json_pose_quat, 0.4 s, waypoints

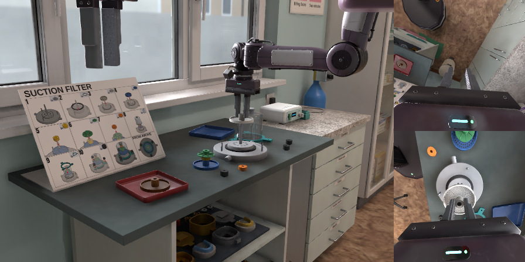R 443 -378 148, -1 0 -100, 97 -23 -1, 21. L 401 496 398, 0 0 -100, 0 100 0, 30. Base. Camera 92 948 438, 35 -90 -25, -93 -37 1
{"right": {"position": [0.443, -0.378, 0.148], "rotation": [0.003, -0.785, -0.619, 0.001], "gripper": 0.021}, "left": {"position": [0.401, 0.496, 0.398], "rotation": [0.001, -0.001, -1.000, 0.000], "gripper": 0.030}, "base": [0.000, 0.000, 0.000]}

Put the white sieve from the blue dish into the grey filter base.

{"right": {"position": [0.444, -0.377, 0.131], "rotation": [0.002, -0.785, -0.620, 0.001], "gripper": 0.012}}
